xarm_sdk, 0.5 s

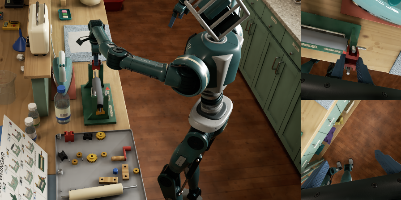R 356 -288 1193, 26 1 -96, 0 -100 -1, 110. L 591 127 1054, 0 0 -100, 65 -76 0, 26. Base. Camera -415 1521 2286, 33 -68 -65, -86 -50 9
right.set_servo_cartesian([356.2, -288.3, 1193.1, -179.4, -15.2, -0.1])
right.set_gripper_position(850)
left.set_servo_cartesian([590.7, 126.7, 1054.5, -180.0, 0.2, 40.2])
left.set_gripper_position(204)
base.move(0.0, 0.0, 0.0)

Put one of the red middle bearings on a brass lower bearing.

right.set_servo_cartesian([356.7, -288.4, 1192.8, -179.4, -15.2, -0.1])
left.set_servo_cartesian([591.2, 125.6, 1014.4, -180.1, 0.1, 40.2])
left.set_gripper_position(140)
base.move(-0.1, -0.1, 0.0)
